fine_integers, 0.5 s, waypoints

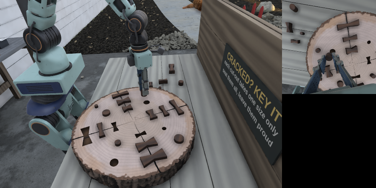R 441 -81 130, 1 1 -100, 40 -92 0, 26. Base. Camera 501 -721 574, -9 80 -59, 100 5 -8
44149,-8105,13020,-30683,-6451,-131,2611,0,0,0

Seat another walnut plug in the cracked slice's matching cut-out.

44651,-9694,10880,-30758,-6447,-115,27,-8,0,0
